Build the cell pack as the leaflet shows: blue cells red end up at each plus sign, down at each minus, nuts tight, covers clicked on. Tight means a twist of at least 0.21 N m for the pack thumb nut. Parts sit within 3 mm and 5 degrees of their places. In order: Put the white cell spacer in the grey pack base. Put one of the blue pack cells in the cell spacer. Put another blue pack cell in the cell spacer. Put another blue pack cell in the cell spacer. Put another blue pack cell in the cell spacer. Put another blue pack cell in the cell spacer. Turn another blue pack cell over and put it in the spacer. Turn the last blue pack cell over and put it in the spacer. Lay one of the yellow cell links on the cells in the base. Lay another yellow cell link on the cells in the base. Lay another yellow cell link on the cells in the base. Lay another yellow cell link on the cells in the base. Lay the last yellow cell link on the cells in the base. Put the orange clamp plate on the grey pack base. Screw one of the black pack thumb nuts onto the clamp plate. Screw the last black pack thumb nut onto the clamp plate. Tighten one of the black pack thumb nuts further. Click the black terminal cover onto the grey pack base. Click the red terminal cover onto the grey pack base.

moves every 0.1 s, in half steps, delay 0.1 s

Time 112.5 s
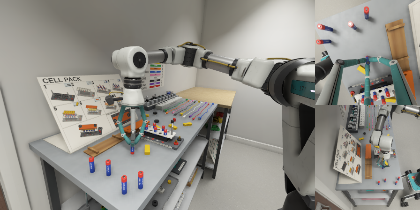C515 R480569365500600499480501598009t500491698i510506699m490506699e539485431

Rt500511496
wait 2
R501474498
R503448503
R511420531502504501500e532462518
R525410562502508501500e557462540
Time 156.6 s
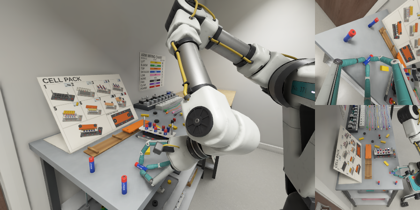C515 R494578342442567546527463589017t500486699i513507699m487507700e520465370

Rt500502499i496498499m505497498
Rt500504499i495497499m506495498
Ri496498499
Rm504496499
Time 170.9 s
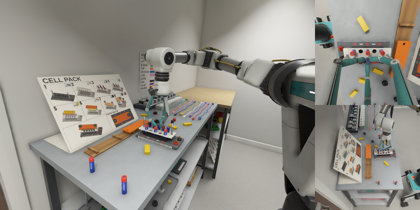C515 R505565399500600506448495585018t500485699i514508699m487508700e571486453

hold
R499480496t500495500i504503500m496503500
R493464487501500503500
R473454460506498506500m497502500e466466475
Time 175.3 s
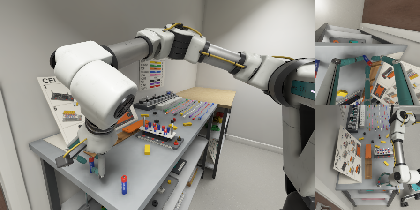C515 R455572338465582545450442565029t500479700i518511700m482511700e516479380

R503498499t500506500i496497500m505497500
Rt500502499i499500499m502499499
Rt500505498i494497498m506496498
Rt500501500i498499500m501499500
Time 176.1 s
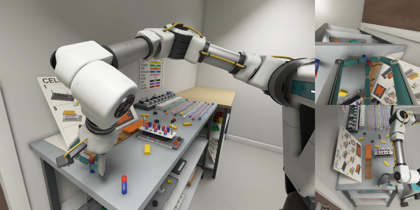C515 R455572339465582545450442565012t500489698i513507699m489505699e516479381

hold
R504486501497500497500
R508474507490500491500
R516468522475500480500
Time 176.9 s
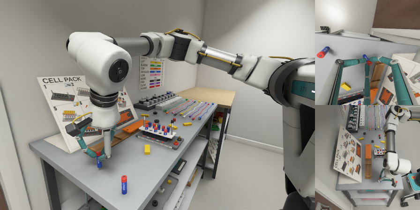C515 R461568344485597521441474576011t500490698i513506699m489505699e521483402

R541504563429500445500
R541510563429500445500
R541514563429500445500i495499499
R542520561429500445500m505499498
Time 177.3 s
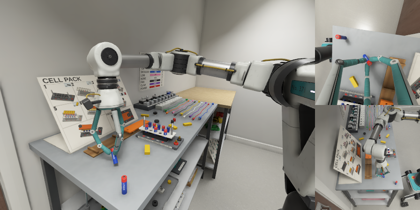C515 R469569351511598487439518578011t500490698i513506699m489505699e527494418

R540526560431500445500e531612543
R539530556434500448500e522608524
R535534549441502455500e515598511
R529538534456500466500m504499499
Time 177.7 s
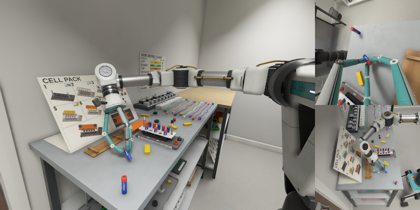C515 R477572358538579452452561562011t500490698i513506699m489505699e532512427

R519538520473500479500
R510526507486500490500
R506514500
hold
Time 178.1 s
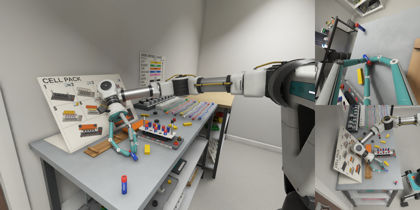C515 R480577361547564440460576551011t500490698i513506699m489505699e534524427

hold
hold
R501498498
hold
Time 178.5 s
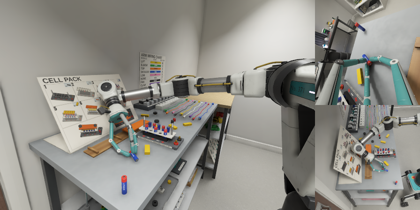C515 R481577361547564440461577551011t500490698i513506699m489505699e534524427

Ri498499499m502499499
Ri499500500m501500500
Rt500499500i501501500m499501500
Rt500498500i501501500m499501500
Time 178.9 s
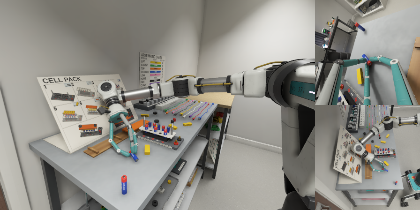C515 R480577362547564440461577551012t500490698i513507699m488505699e534524427

Rt500497500i502501500m498501500
Rt500497500i503501500m497502500
Rt500494501i504502500m495503500
Rt500494501i502502500m496503500
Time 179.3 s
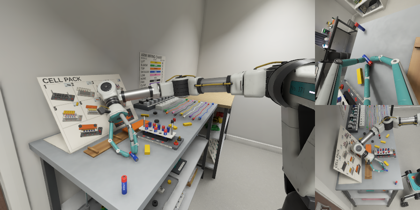C515 R480577362547564440461576551021t500485698i517508699m485507699e534524427

Rt500495501
Ri500501500m499502500
Rm500501500
Rt500499500
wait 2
R504482495509508505500
R509466492519516514500
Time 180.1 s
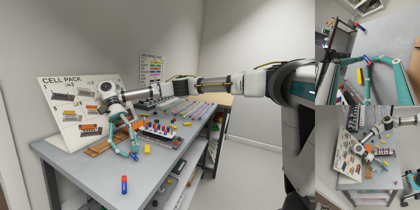C515 R480577362547564440461576551028t500480699i517510699m482510699e534524427

R516456488535532528500
R522458484549546538500
R525466479559558545500
R527472475562562549500
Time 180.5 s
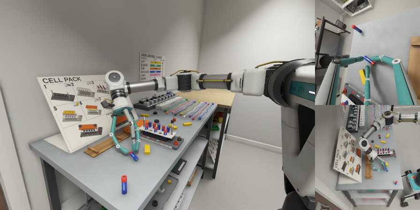C515 R481573361526581448462558572028t500480699i517510699m482510699e544512439

R528478471564564551500
R526482470564564551500
R525488468564564551500
R523494467566562552500
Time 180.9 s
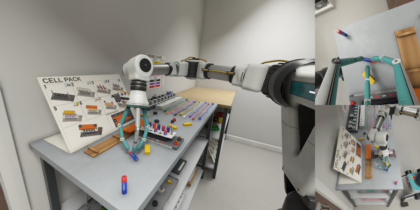C515 R482571359492596474478523595028t500480699i517510699m482510699e548499442

R519498466566562552500
R516500467566564552500
R514504469563564553500
R511506472562560550500
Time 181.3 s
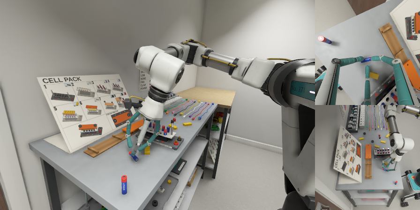C515 R484571357462590523515482597028t500480699i517510699m482510699e531477417

R510512476550548543500e412490310
R506514481537534530500e441498346
R505510489521520519500e471496405
hold
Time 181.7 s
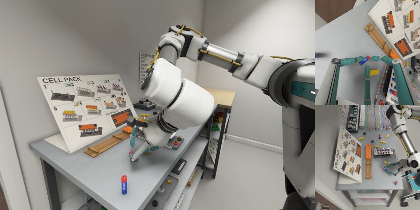C515 R485571355454571553543465583028t500480699i517510699m482510699e520476394

hold
hold
hold
R501500498
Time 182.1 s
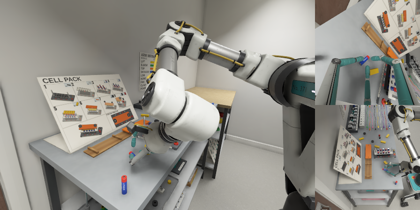C515 R485572356454567558548463580028t500480699i517510699m482510699e519475388

hold
hold
R501500498
hold
hold
R501500496
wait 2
R501498498
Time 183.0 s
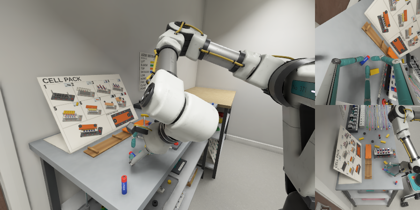C515 R485572355454567558548463580028t500480699i517510699m482510699e518476388

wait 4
R501496498
hold
hold
hold
R501508498501504498500
R501520498501506498500
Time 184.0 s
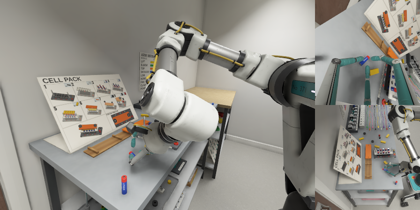C515 R485572356454567558548463580028t500480699i517510699m482510699e519476388

R501530498
R501530498502504501500
R501520498
hold
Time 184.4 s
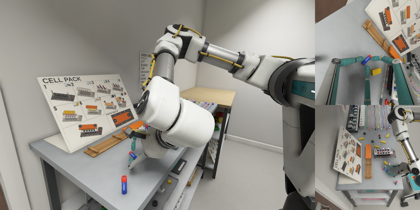C515 R485577356456567560550462578028t500480699i517510699m482510699e517479386

hold
hold
Rt500504500i496498500m504498500
hold
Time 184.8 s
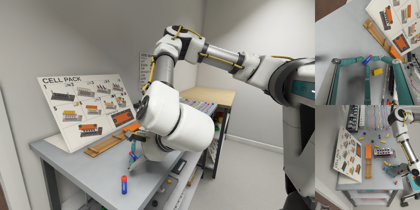C515 R485577356456567560550462578025t500482699i517509699m483510699e517479386

Rt500504500i496498500m504498500
Rt500499500i499500500m501499500
Rt500503499i495497498m505497498
hold
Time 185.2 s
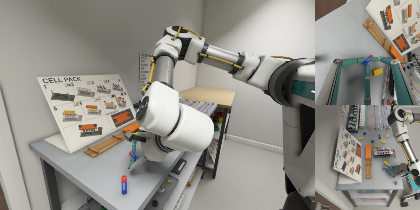C515 R485577356456567560550462578016t500485699i512507699m488507699e517480386

hold
Ri499499500
hold
Rm502497499
hold
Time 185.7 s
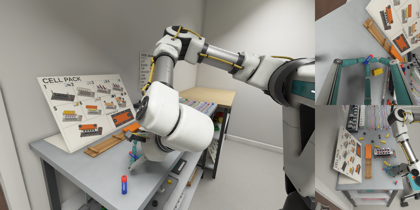C515 R485577356456567560550462578012t500486699i509505698m489507698e517480386

Rt500503500
R501496498498500499500
R500480500492500493500
R497466503483500486500t500503499i499499500m503496500
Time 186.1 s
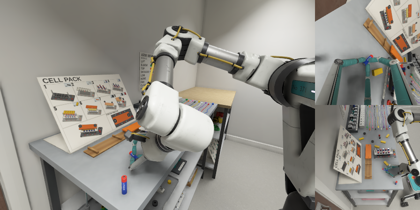C515 R485577356456567560550462578012t500486699i509505698m489507698e517480386

R493456508466500475500
R489456515450500464500
R485460521436500455500
R483466522431500452500
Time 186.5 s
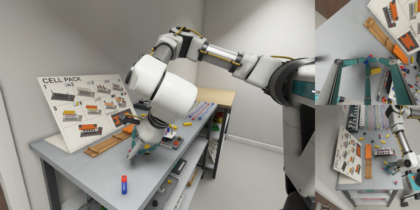C515 R484572357468583546545471584011t500486699i508504698m489507699e522477400

R482470524428500448500
R480476523428500448500
R480482523428500448500
R480488523428500448500
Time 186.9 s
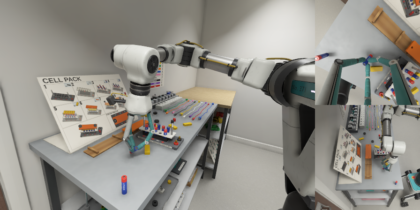C515 R483569358494599510540494591011t500486699i508504698m489507699e533485424

R480494523428500448500
R480498523428500448500
R483506522429500451500
R484512518434500455500
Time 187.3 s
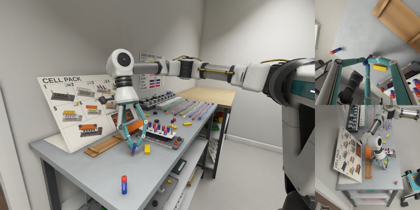C515 R482568360523593470542518589011t500486699i508504698m489507699e538501433

R490524514450500466500t500503499i499500500m503495498
R494528506467500477500
R499524502
hold
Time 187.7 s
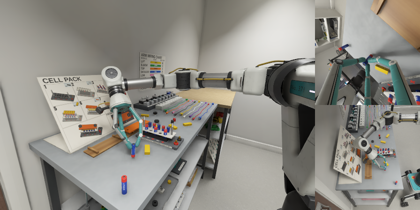C515 R481571361539575446547534581010t500486699i507504698m489507699e536517431

hold
hold
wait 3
R501500496
hold
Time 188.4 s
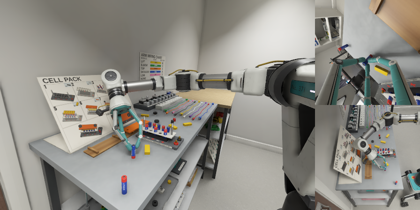C515 R481572361540574446548534581010t500486699i507504698m489506699e536517431

hold
Rt500502499m502498499
Rt500501500m501500500
Rt500499500i501501500m499501500
